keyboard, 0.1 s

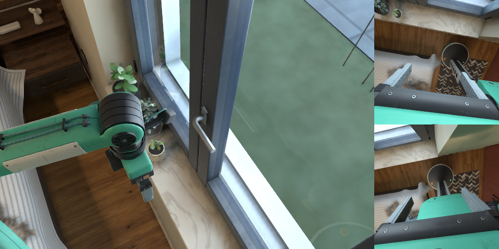R 116 625 -43, 0 100 0, 46 0 -89, 110. L -110 686 324, 0 100 0, 46 0 -89, 110. Camera 2294, 0 83 55, 100 0 0

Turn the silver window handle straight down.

L> x40
